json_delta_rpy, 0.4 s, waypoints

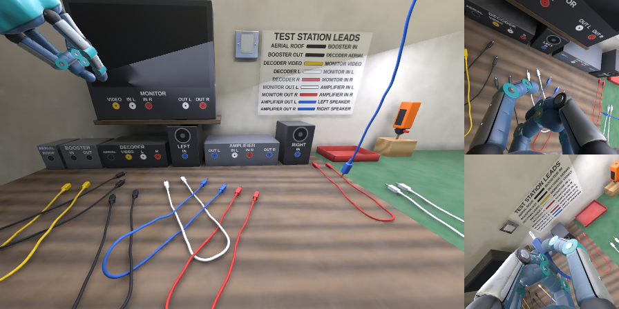R 473 -300 1452, 84 0 -55, -55 -1 -84, 0, tips 0 16 98, 10 0 122, 0 -15 75, -10 0 121. L 472 245 1099, 62 -22 -75, 70 -26 66, 0, tips 0 -16 98, 15 0 123, 0 16 74, -15 0 123. Base. Head 0 20. Camera 170 0 1060, 94 0 -35, 0 -100 0

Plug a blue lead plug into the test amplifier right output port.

{"right": {"position": {"x": 0.3, "y": -0.2, "z": 0.3}, "rotation": {"roll": 0.1, "pitch": 0.1, "yaw": -0.4}, "thumb": {"thumb_x": 0.0, "thumb_y": 7.9, "thumb_z": -12.6}, "index": {"index_x": -17.6, "index_y": 0.0, "index_z": -10.7}, "middle": {"middle_x": 0.0, "middle_y": -2.1, "middle_z": 5.2}, "ring": {"ring_x": 16.5, "ring_y": 0.0, "ring_z": -10.2}}, "left": {"position": {"x": 0.7, "y": -0.8, "z": 0.6}, "rotation": {"roll": 0.0, "pitch": -0.1, "yaw": 0.5}, "thumb": {"thumb_x": 0.0, "thumb_y": -7.5, "thumb_z": -12.6}, "index": {"index_x": 0.5, "index_y": 0.0, "index_z": -0.7}, "middle": {"middle_x": 0.0, "middle_y": 1.6, "middle_z": 5.3}, "ring": {"ring_x": -0.5, "ring_y": 0.0, "ring_z": -0.7}}, "base": {"forward": 0.0, "left": -0.2, "turn_left": 0.2}, "head": {"pan": -0.6, "tilt": 0.0}}
